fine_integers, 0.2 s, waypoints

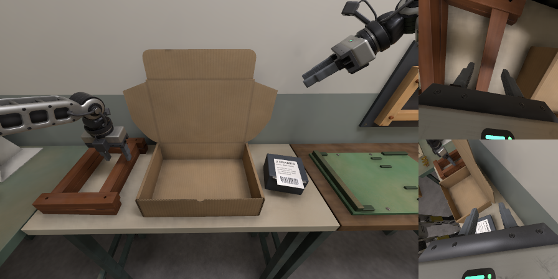R 590 -273 1205, 26 66 -71, 93 -36 0, 46. L 551 317 951, 14 1 -99, 2 -100 0, 61. Base. Head 0 37. Camera 127 0 1348, 80 0 -60, 0 -100 0
59001,-27311,120537,-21162,-14467,-8755,4603,55099,31749,95055,-31287,-307,-2209,6098,0,0,0,-4,6498

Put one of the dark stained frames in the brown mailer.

59006,-27291,120525,-21174,-14456,-8779,4603,55098,31749,92755,-31288,-303,-2219,5798,-20,-1,0,-9,6499
